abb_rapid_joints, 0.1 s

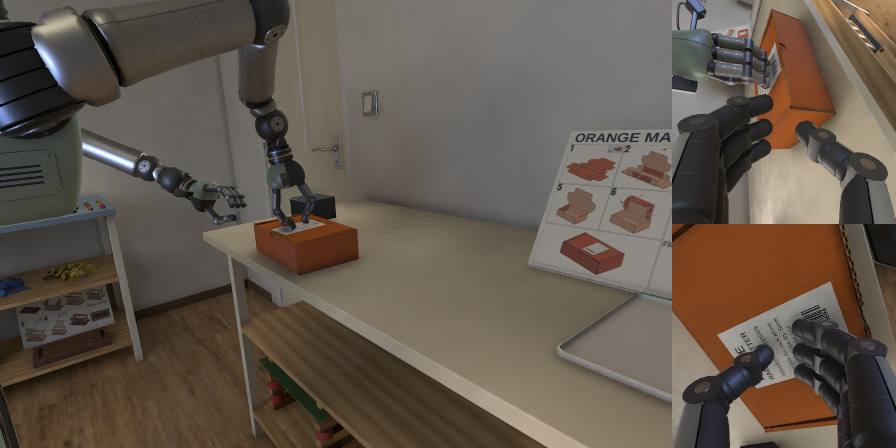R joints 110 2 -119 86 -66 13 19, 569 0 94, 15 -7 -99, -89 43 -16, 16, tips 0 -18 145, 23 16 146, 0 15 147, -23 16 147. L joints 62 82 -94 120 -5 22 71, 482 179 110, 37 -87 -33, -31 22 -92, 19, tips 0 19 145, 23 -18 147, 0 -18 147, -23 -18 147. Torso joints 701. Base. Camera 56 -864 326, 57 78 -24, 80 -60 -7
T_ROB_R: MoveAbsJ [110.2,2.3,-118.5,86.4,-66.4,12.8,19.3], vmax, fine, tool0;
T_ROB_R: g_MoveTo 15.9;
T_ROB_R: Set_thumb [0.0,-18.2,145.2];
T_ROB_R: Set_index [23.0,15.9,146.4];
T_ROB_R: Set_middle [0.0,15.4,146.5];
T_ROB_R: Set_ring [-23.0,15.6,146.5];
T_ROB_L: MoveAbsJ [62.1,81.8,-94.0,119.7,-5.0,22.4,70.8], vmax, fine, tool0;
T_ROB_L: g_MoveTo 19.4;
T_ROB_L: Set_thumb [0.0,19.4,144.9];
T_ROB_L: Set_index [23.0,-18.3,146.7];
T_ROB_L: Set_middle [0.0,-17.7,146.7];
T_ROB_L: Set_ring [-23.0,-18.2,146.8];
Set_torso [700.9];
Set_base [0.0,0.0,0.0];

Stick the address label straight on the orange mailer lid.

T_ROB_R: MoveAbsJ [110.9,4.0,-117.1,91.6,-67.2,11.1,22.4], vmax, fine, tool0;
T_ROB_R: g_MoveTo 16.4;
T_ROB_R: Set_thumb [0.0,-18.5,144.9];
T_ROB_R: Set_index [23.0,16.5,146.9];
T_ROB_R: Set_middle [0.0,16.7,147.0];
T_ROB_R: Set_ring [-23.0,16.1,146.7];
T_ROB_L: MoveAbsJ [62.1,81.9,-94.0,120.0,-5.0,22.3,70.7], vmax, fine, tool0;
T_ROB_L: g_MoveTo 19.8;
T_ROB_L: Set_thumb [0.0,19.8,145.0];
T_ROB_L: Set_index [23.0,-18.1,146.7];
T_ROB_L: Set_middle [0.0,-17.6,146.8];
T_ROB_L: Set_ring [-23.0,-18.5,146.8];
